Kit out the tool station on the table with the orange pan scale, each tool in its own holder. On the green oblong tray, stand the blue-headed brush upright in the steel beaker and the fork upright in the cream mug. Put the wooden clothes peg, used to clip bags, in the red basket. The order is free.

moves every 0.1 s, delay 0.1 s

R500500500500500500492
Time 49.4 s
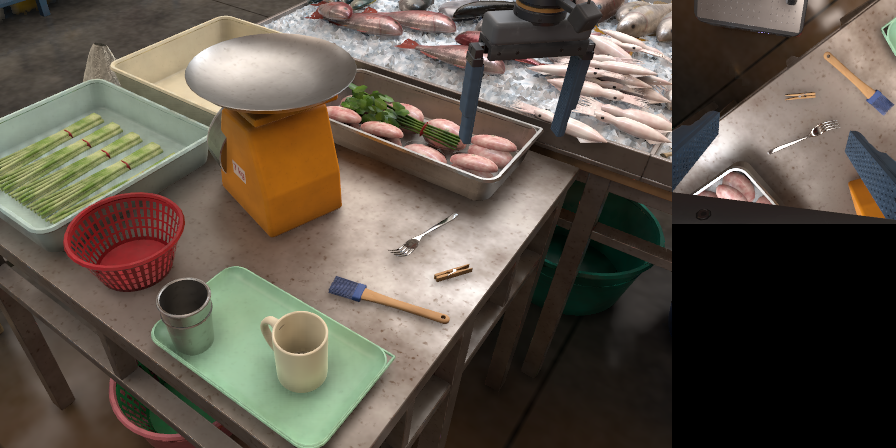C542 R561620428499600500401499485128e620516346

R497503499499498500500
R493509498499496499483
R487516496497492499500
R482522494495489499485
R478527494494486498500
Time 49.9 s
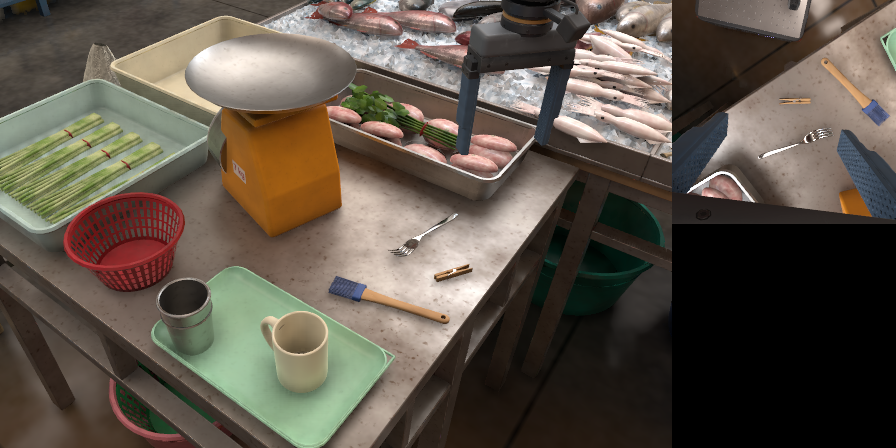C542 R557625426501600496403500477103e617517348

R475530493494484498491
R474532492494483498500
R474533492493484497492
R473533492494484497500
R473534492494483497491
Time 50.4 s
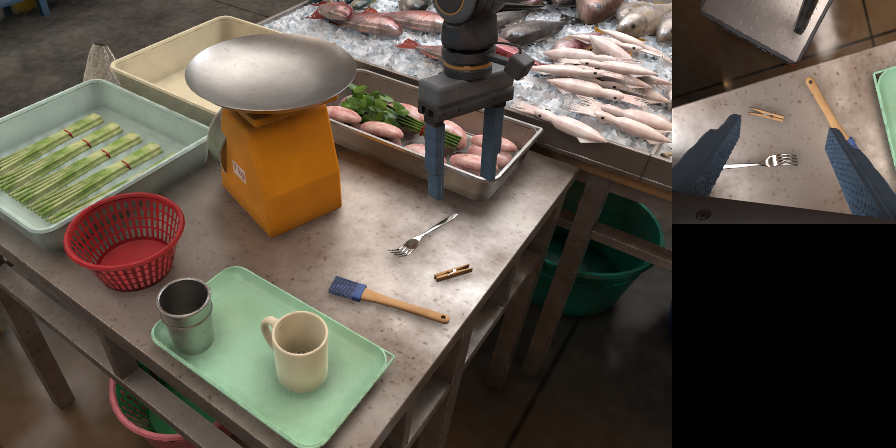C542 R544642422509599486414501450086e603522361

R474532492494484497500
R474534494494484496492
R475533493495483495500
R476531493495483495492
R477530494496484495500
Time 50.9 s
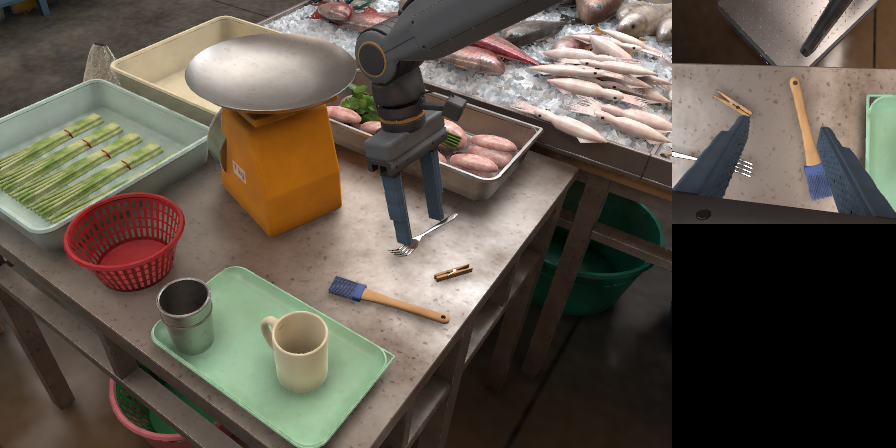C542 R529661417524595480436500423061e580535375

R477531495496484495491
R479530495496484495500
R481528496497486496500
R486524497498489497500
R490520498499493498500
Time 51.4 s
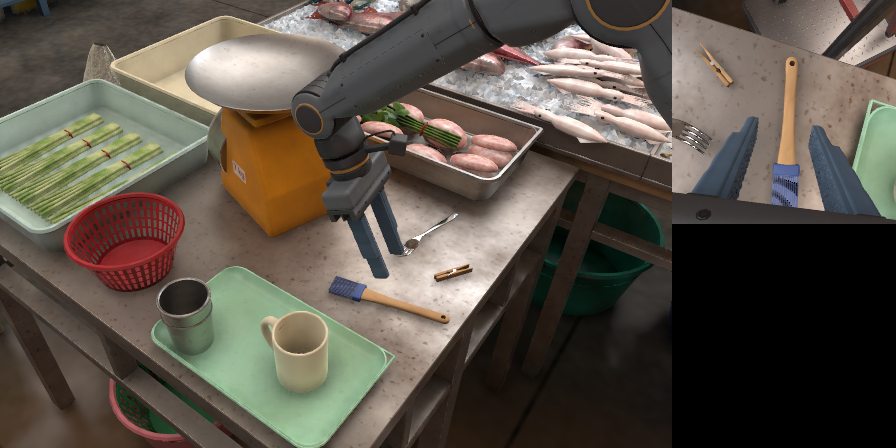C542 R519675415536591482457500410052e566547379

R495513499500496499500
R498507500
R499503500
R500502500500500500500
hold
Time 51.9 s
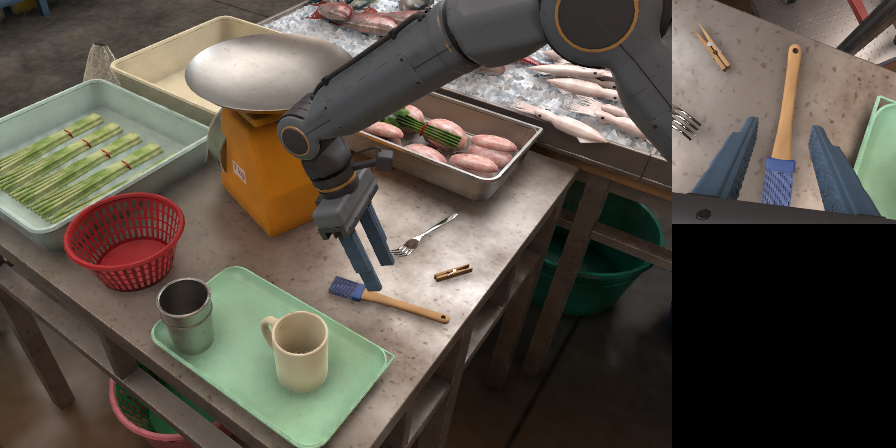C542 R517680415539591484461500408052e561552379

R500500500
hold
R500501500
R501504499
R501513499
R501522498
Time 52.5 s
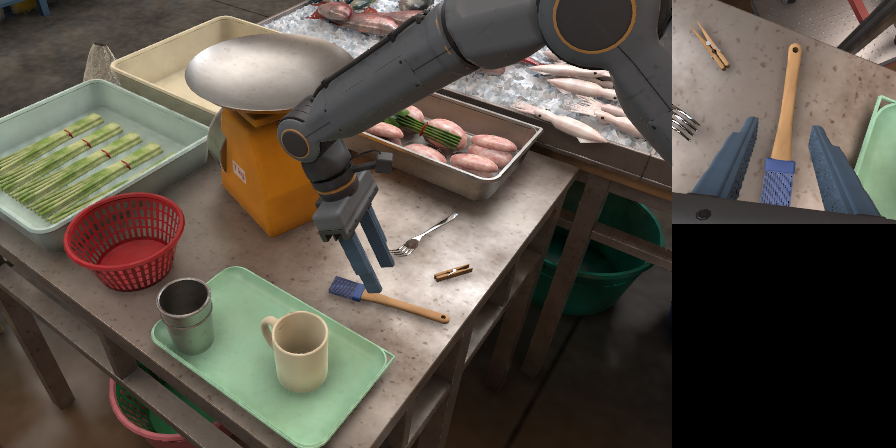C542 R517682415539591484462500408052e560553380

R500524499
R500518499
R500512500
R500507500
R500505500
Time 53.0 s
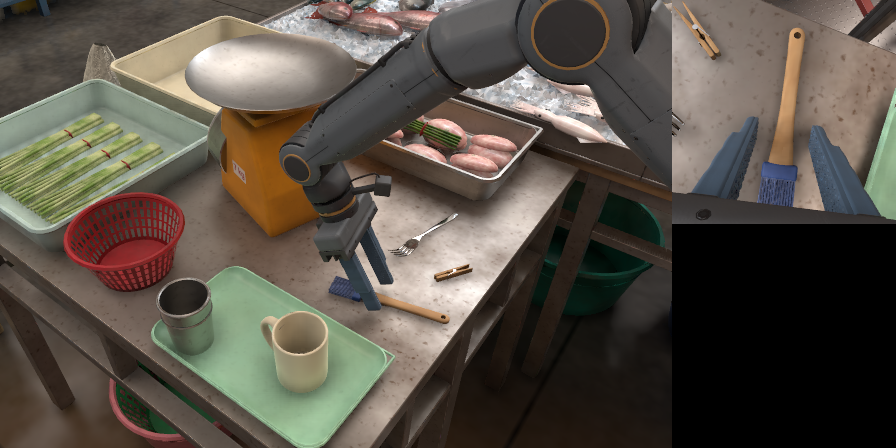C542 R518691414539591484462500408052e557557382

R500504500
hold
hold
R500500500500500500460
R500500500500500500460
R501500500500500500460
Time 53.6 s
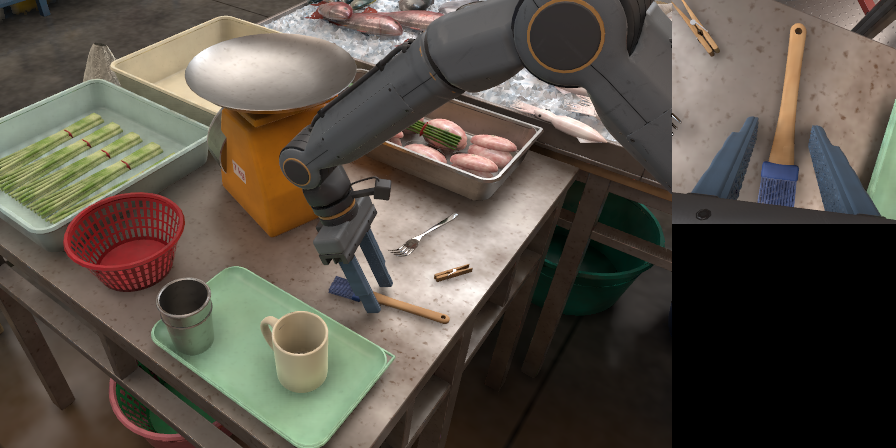C542 R517693414539591484461500408052e556558382

R501499500500500500460
R500500500500500500473
hold
hold
hold
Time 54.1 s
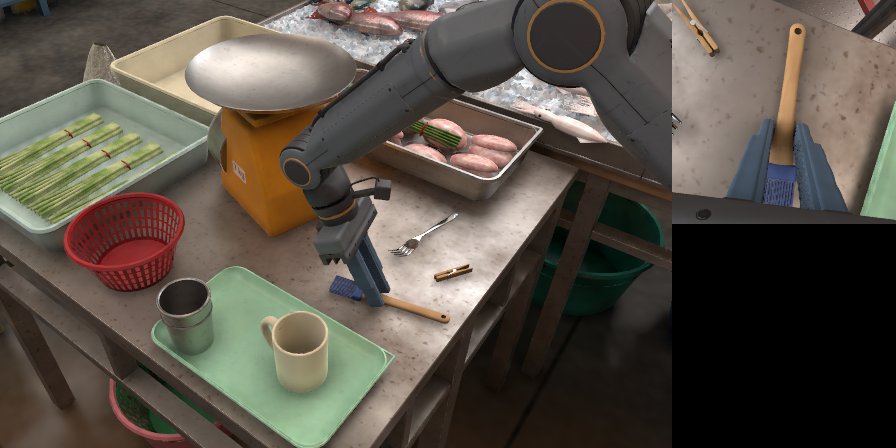C542 R518693414539591484461500408022e556558382

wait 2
R498494500500499501500
R495488499501498503500
R489481498502495506500
R483477497503493510500
R478474496504491512500
R475473496504490514500
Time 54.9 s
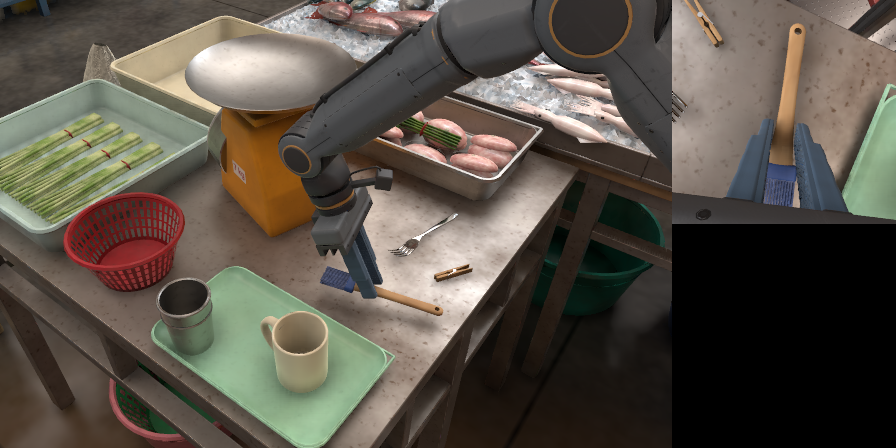C542 R512684413530595490469500405022e562549376

R474474496504490515500
R474474495503490515500
R473475495503490515500
R473476495502490516500
R473476494502490516500
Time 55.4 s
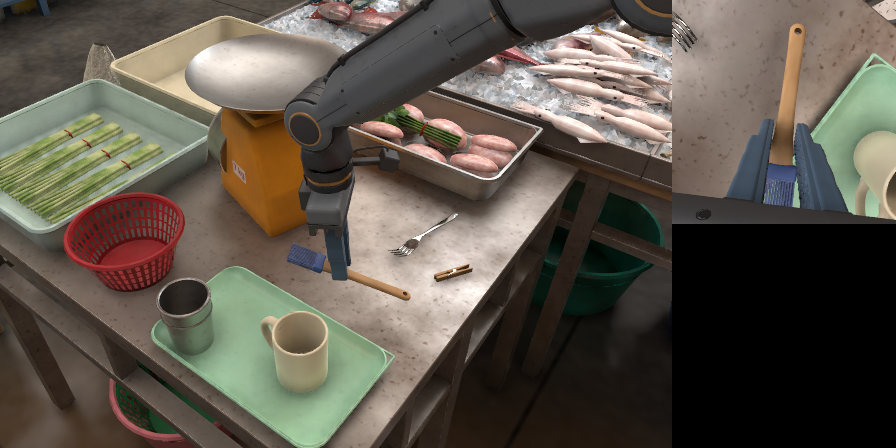C542 R498671411504600500487500401022e571538367

R473478493501490516500
R472479492500491516500
R471480493500492517500
R469479492499493517500
R468479490499493516500
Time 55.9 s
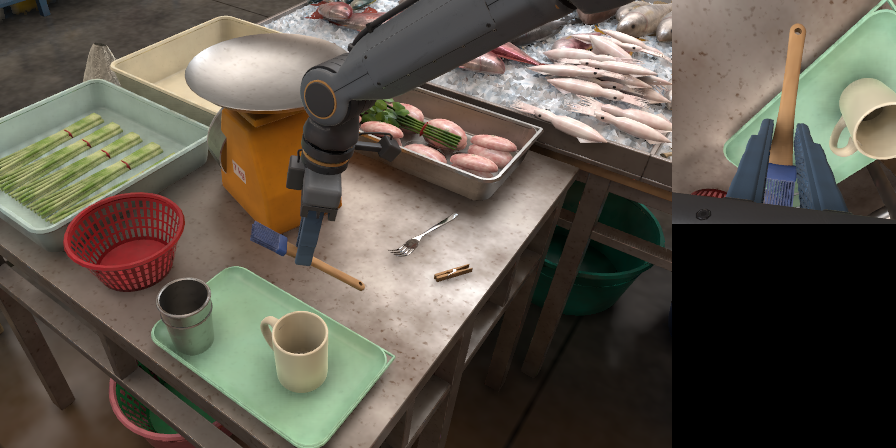C542 R483659407475597499504500400022e578532363

R466477490499492515500
R465477489498492515500
R463477488497493515500
R463476487497493515500
R463476487497493515500
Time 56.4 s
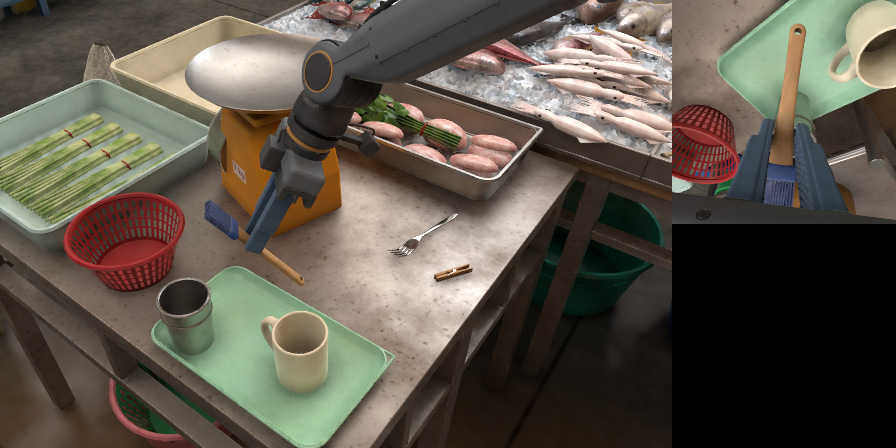C542 R466648401452588492516500401022e579531362

R463476487497493515500
R464477487496493515500
R465476488496493515500
R469479489496493515500
R473481489495494515500
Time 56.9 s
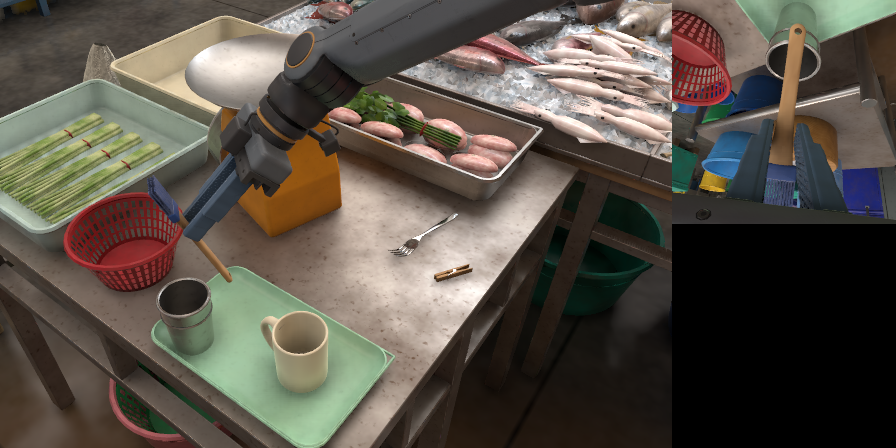C542 R445635394432570479530500404022e575534364

R481486492495495513500
R488492495496495511500
R494499497497496509500
R498503499497498506500
R500506500498499503500
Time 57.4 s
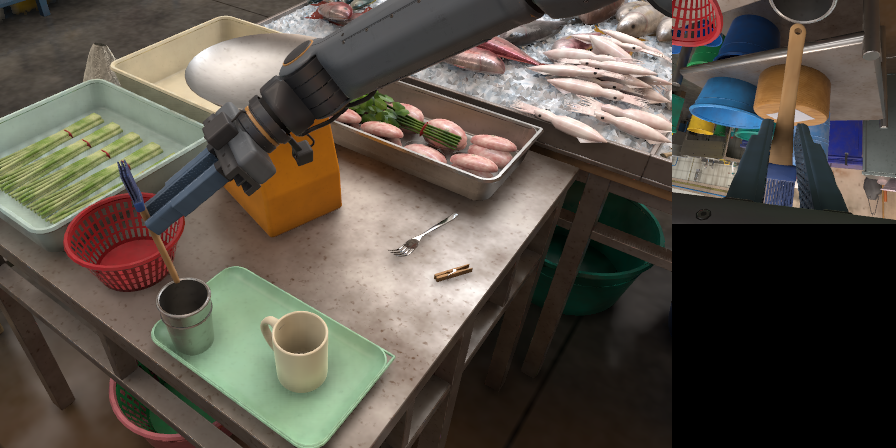C542 R438631391421553468538500407022e571538368

R500506500
R500504499500500501500
hold
hold
hold
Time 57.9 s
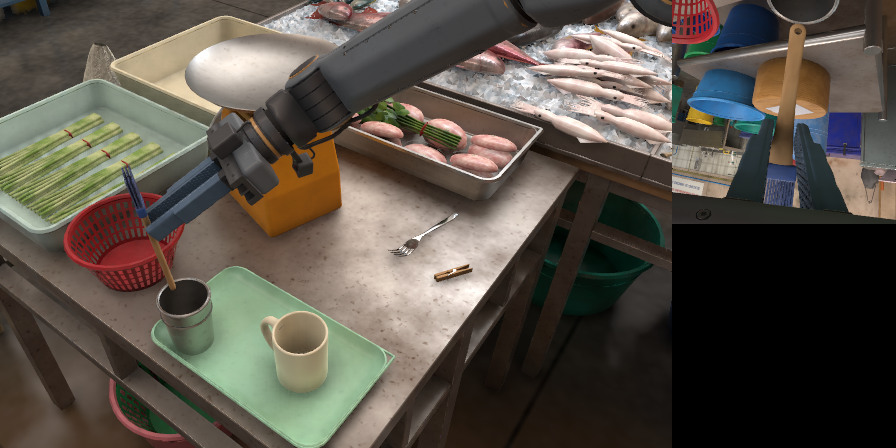C542 R438632391420551467538500407022e571538369

R499508500
R498518500
R496529499
R496535499
R497542499
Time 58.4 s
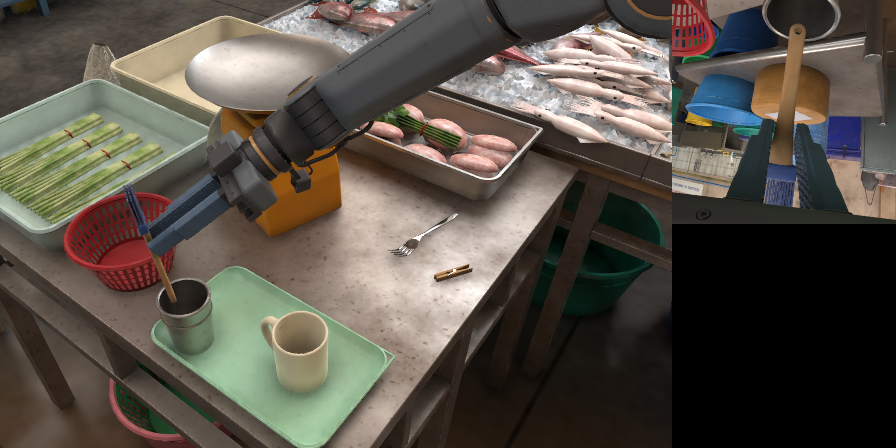C542 R436644390420551467538500407022e566543371

R498543500
R498536500
R499526500
R499517499
R499513499
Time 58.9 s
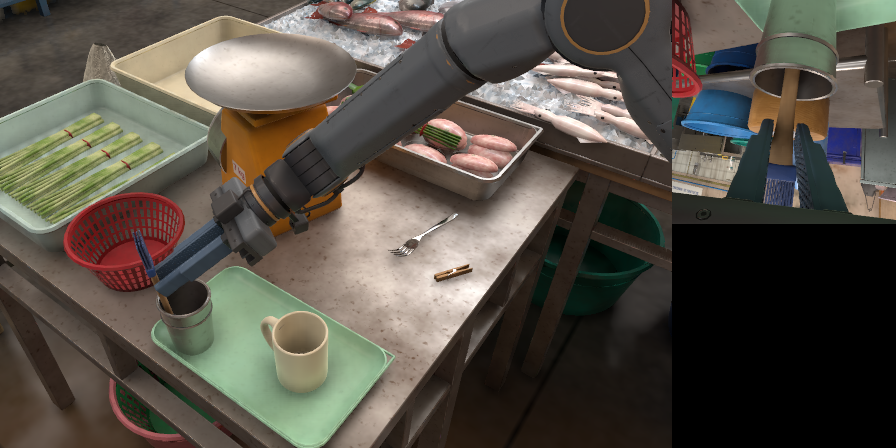C542 R435660390420551467538500407022e559550375

R500507500
R500504500
R500502500
hold
hold
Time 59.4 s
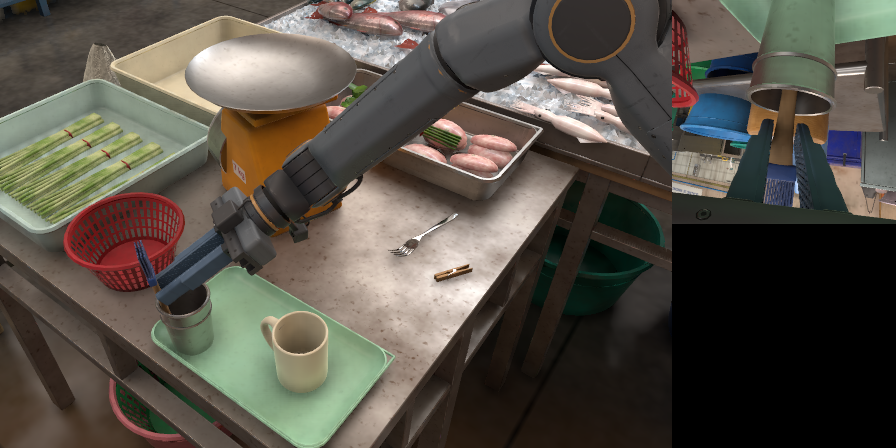C542 R435663390420551467538500407022e558553375

R500501500
R500502500500500500514
hold
hold
hold
hold
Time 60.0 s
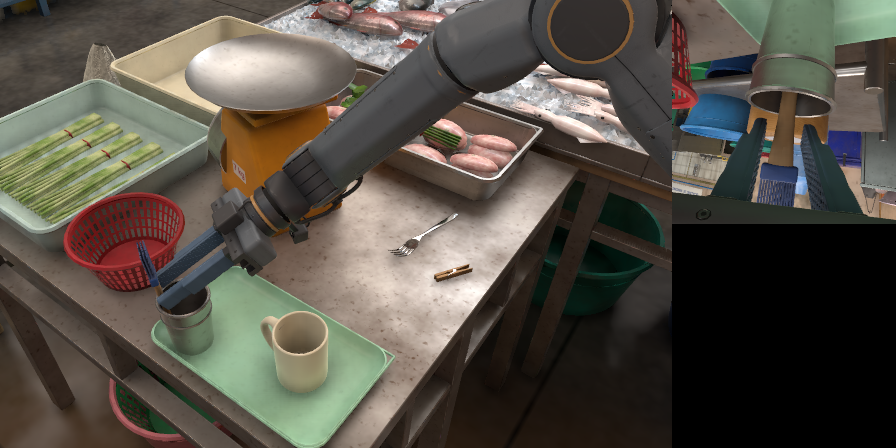C542 R435664390420551467538500407036e557553376

hold
hold
hold
R508496503
R516492506500499499500
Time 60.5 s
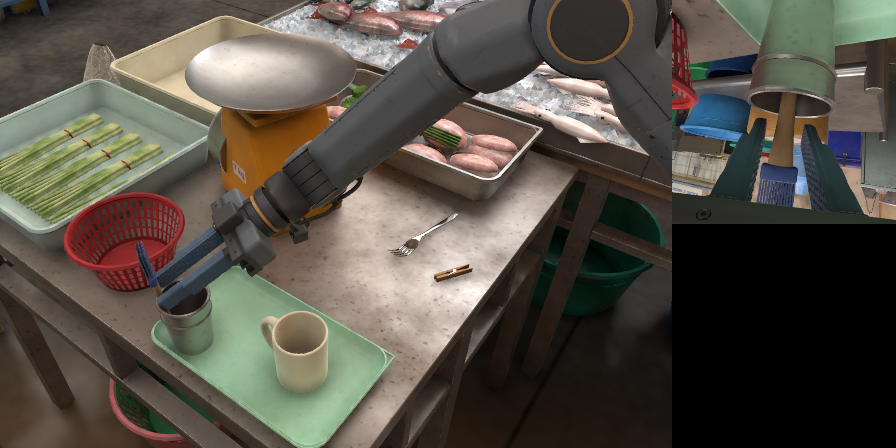C542 R435664390421551467538500407036e557553376

R525490510502498496500
R531492512503498493500
R536496513504497490500
R537500514505496488500
R537502513506495487500
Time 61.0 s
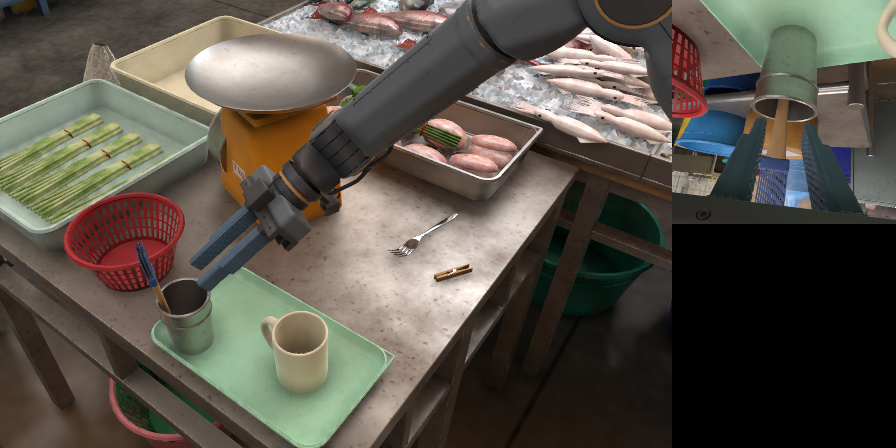C542 R453660397430563467542500409036e568544376

R537502513507495486503
R536503513507496486500
R537503514507496486504
R538504515507496485500
R539504516508496485500
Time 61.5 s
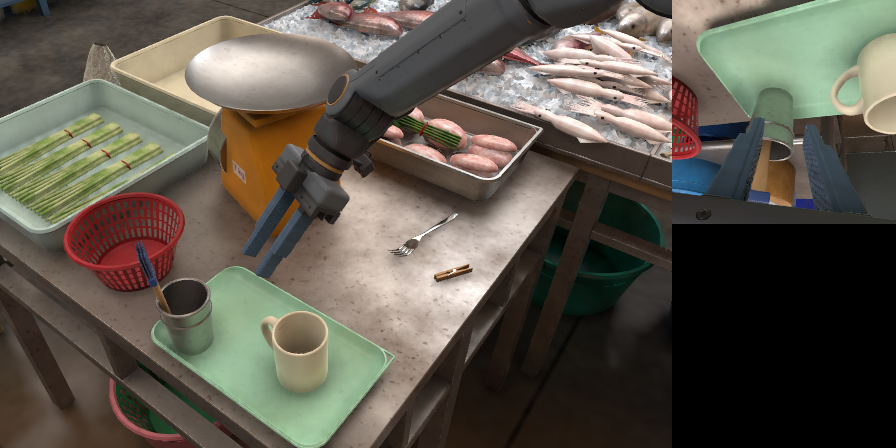C542 R472661404450582472549500413040e575538374

R538505517508496485500
R538505518509496486503
R537507518509496485500
R536506518509495485500
R534507519509495485500
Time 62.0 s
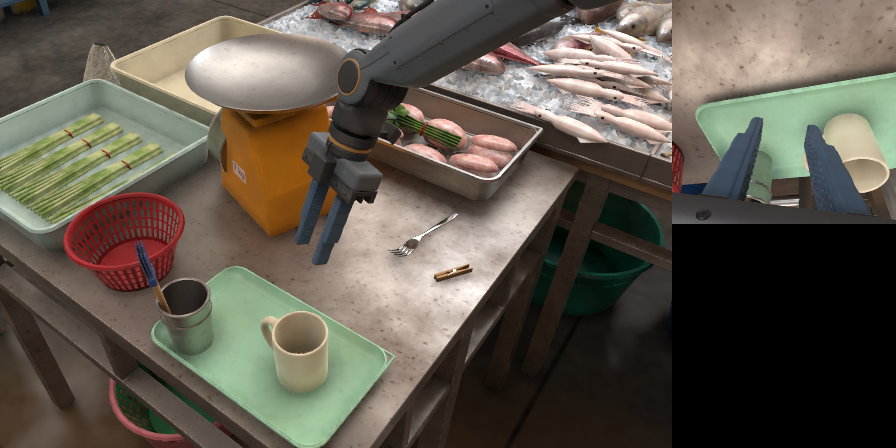C542 R490664413471594481555500416043e578536373

R533508520510495486503
R532511522510495486500
R532512525510495486500
R532513527511496486500
R533513528511496486503
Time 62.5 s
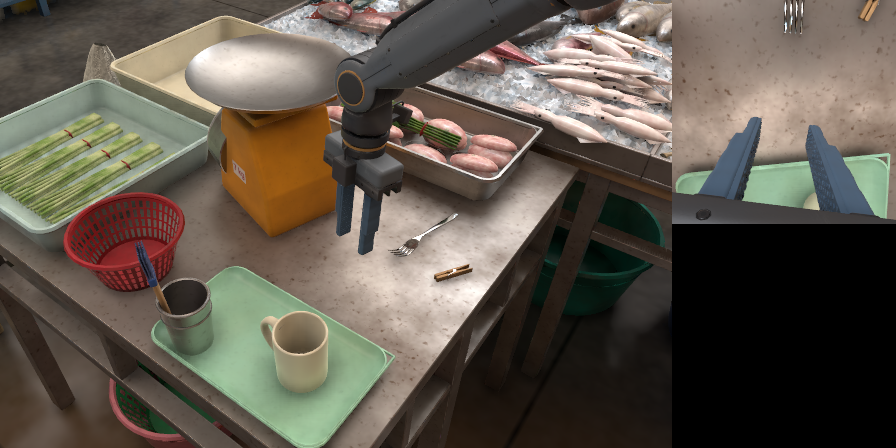C542 R509670426499600499562500422046e578536374

R533514528511495486500
R532515528511495487500
R529514524510496489500
R525514520508496491500
R517512514506497493500
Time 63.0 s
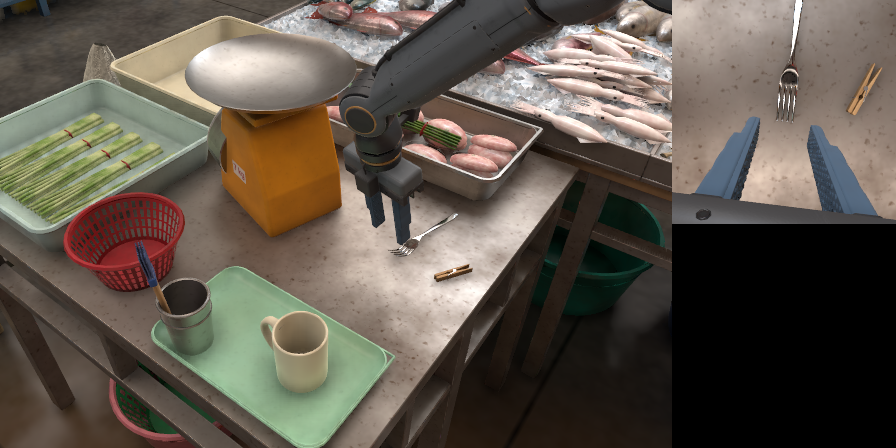C542 R525678440518597517569500427049e575540377

R510509509504499496500
R504505504
R502504501501500499500
hold
hold
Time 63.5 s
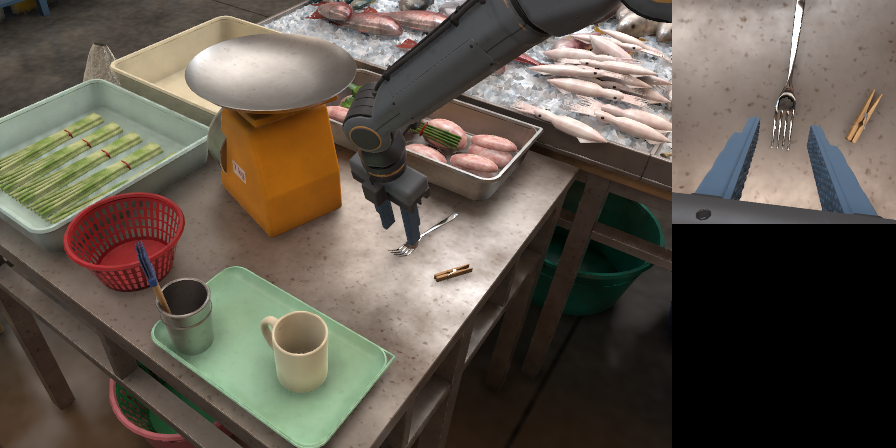C542 R528681442522595521569500428049e573541378

hold
R499503500
R499508500
R499517500
R499524500
R500523500
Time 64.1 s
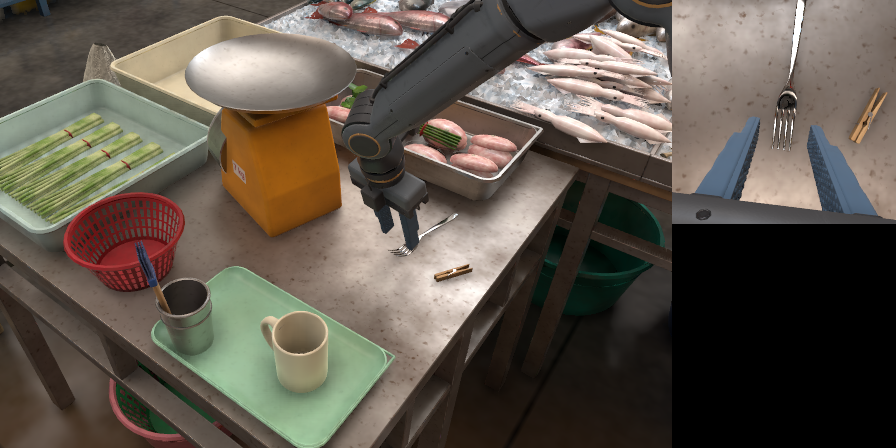C542 R527684442522595521569500428049e571543380

R500515500
R500509500
R500507500
R500504500
R500503500
